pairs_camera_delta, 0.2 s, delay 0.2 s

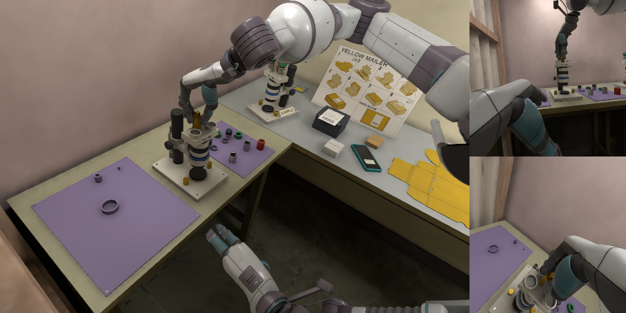R -101 -107 720, -15 75 64, -87 -41 29, 14, tips 17 42 153, 34 72 154, 9 80 155. L 9 235 660, -15 10 98, 71 70 4, 119, tips 21 14 152, 30 -130 154, 6 -130 154. Base. Camera 636, 13 -75 -65

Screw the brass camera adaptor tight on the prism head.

R: position x=+0 y=-1 z=+2 rotation rx=+0.0 ry=+3.0 rz=+2.4 grip=-14 thumb thumb_x=+9 thumb_y=+15 thumb_z=-4 index index_x=-1 index_y=-5 index_z=-2 middle middle_x=-1 middle_y=-10 middle_z=-4 | L: position x=+0 y=+0 z=+0 thumb thumb_x=+0 thumb_y=+0 thumb_z=+0 index index_x=+0 index_y=+0 index_z=+0 middle middle_x=+0 middle_y=+0 middle_z=+0 | base forward=+0 left=+0 turn_left=+0.0
